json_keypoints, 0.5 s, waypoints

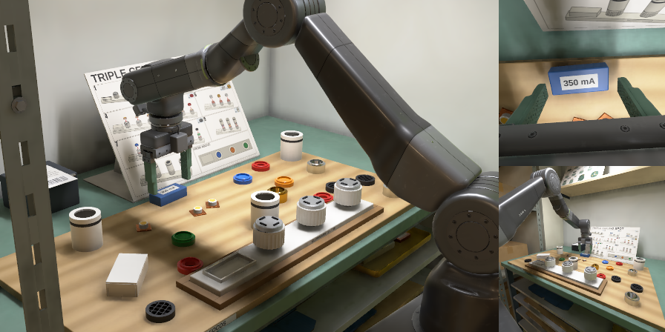R 731 65 59, 0 -3 -100, 15 -99 3, 90. Base. Camera -293 792 574, 68 -64 -36, -68 -73 1
{"arm": {"points": [731.0, 68.5, 178.5, 723.3, 118.8, 56.8, 739.6, 10.5, 60.3]}, "base": [0.0, 0.0, 0.000]}

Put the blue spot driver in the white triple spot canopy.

{"arm": {"points": [734.4, 68.2, 156.7, 726.4, 121.7, 36.4, 741.8, 13.2, 37.1]}, "base": [-0.2, 0.0, 0.000]}
